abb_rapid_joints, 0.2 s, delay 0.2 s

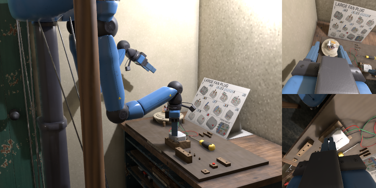R joints -9 2 106 0 -108 -138, 438 -162 93, 0 0 -100, 55 83 0, 6. L joints 7 2 142 6 -95 -4, 513 250 348, 77 0 -64, 0 -100 0, 62. Torso joints 832. Base. Camera -318 -1448 638, 40 89 -23, 91 -41 -2
T_ROB_R: MoveAbsJ [-8.6,1.8,106.0,0.0,-107.8,-137.8], vmax, fine, tool0;
T_ROB_R: g_MoveTo 6.2;
T_ROB_L: MoveAbsJ [7.4,1.9,142.4,5.5,-94.6,-4.5], vmax, fine, tool0;
T_ROB_L: g_MoveTo 62.2;
Set_torso [832.3];
Set_base [0.0,0.0,0.0];

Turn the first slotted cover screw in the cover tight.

T_ROB_R: MoveAbsJ [-8.7,1.8,105.9,0.0,-107.8,-85.2], vmax, fine, tool0;
T_ROB_R: g_MoveTo 0.2;
T_ROB_L: MoveAbsJ [7.5,2.0,142.3,5.6,-94.5,-4.5], vmax, fine, tool0;
Set_base [-0.1,0.1,0.0];
